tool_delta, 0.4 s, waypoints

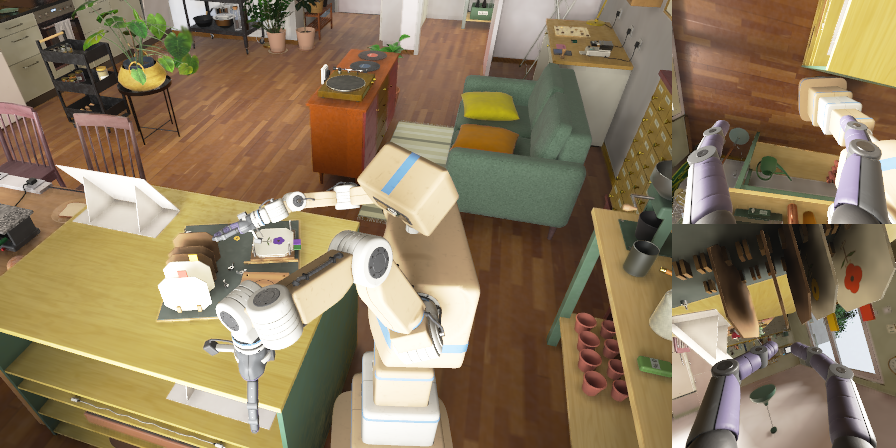R -434 1041 1228, -92 37 -13, 1 -31 -95, 14, tips 0 -15 146, 0 16 147. L -155 798 487, 0 100 0, 4 0 100, 126, tips 0 75 146, 0 -74 147. Base. Camera 1241, -1 63 78, 100 1 0

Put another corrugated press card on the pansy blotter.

R534426510513534469500i500500500 L500501500 B500500500
